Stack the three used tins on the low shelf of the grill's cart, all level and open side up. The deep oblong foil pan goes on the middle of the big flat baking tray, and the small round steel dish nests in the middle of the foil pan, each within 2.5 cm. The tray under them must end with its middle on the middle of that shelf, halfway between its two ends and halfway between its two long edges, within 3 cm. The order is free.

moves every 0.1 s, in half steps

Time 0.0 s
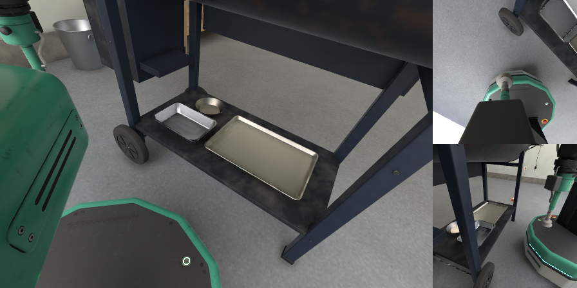C544 R418573347500600500598500517040e433436309

hold
R500502500
R500510500e500512500
R502522498e500524498
R502534498e500534498
R502542500e500542502
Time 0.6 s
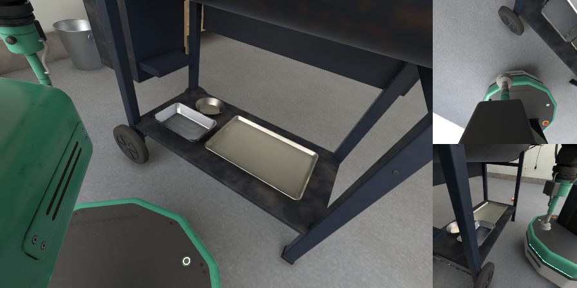C544 R418577347500600499598500517040e433441309

R500552500e497548506
R500550500e499548504
R500546498e500546502
R502542500e500542500
R502542500e500542500
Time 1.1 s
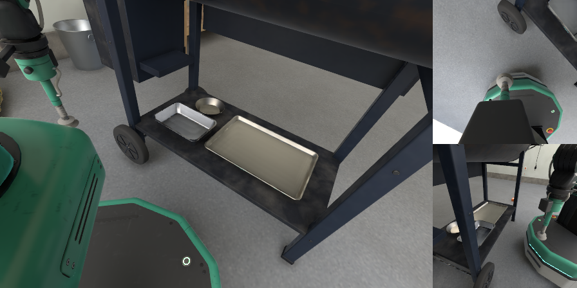C544 R418590347500600499598500517040e433453310

R502542500e500544500
R500540500e500542498
R500540500e500542498
R500540500e500542498
R500542498e500542500
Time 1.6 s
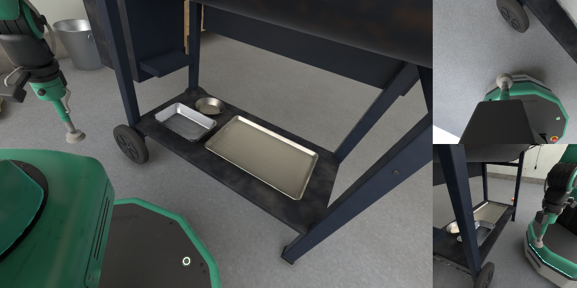C544 R418602347500600499598500517040e433465310

R500542498e500542500
R502544500e500542502
R502540500e500542500
R500538500e500540498
R500538500e500540498
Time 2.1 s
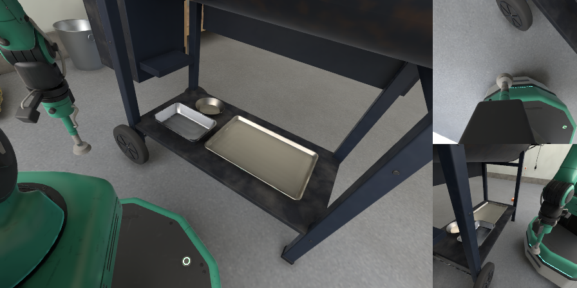C544 R418613347500600499598500517040e433476310

R500540500e500540500
R502536500e500538498
R502528498e503532493
R500514500e503520493
R500504500
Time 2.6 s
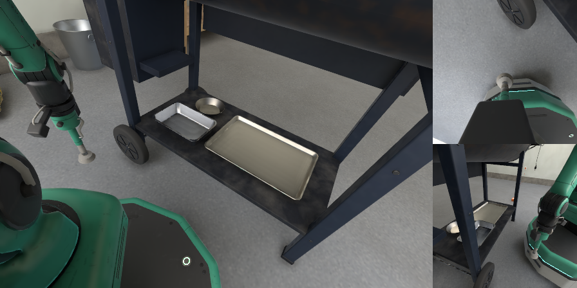C544 R418621347500600499598500517040e433485308

hold
hold
hold
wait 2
Re501502496
R500498500e504506491
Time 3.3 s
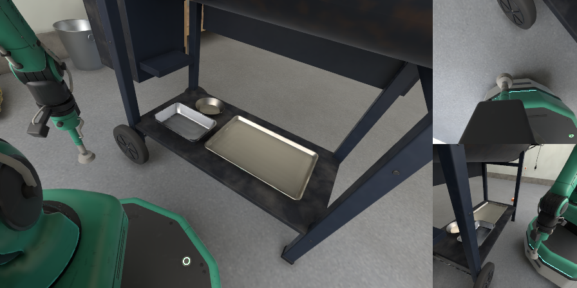C544 R418621347500600500598500517040e433485308

Re507508485
Re508512481
Re508514479
Re508516479
Re508516479
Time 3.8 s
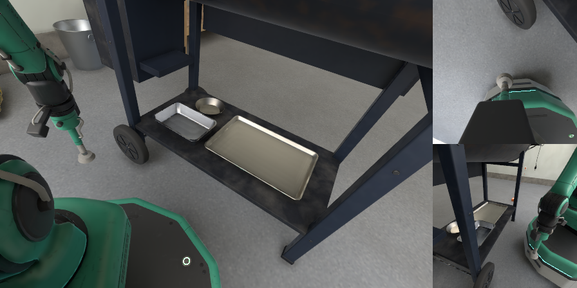C544 R418621347500600500598500517040e435488303

Re508516479
Re510516480
Re508518481
Re508518481
Re507518483
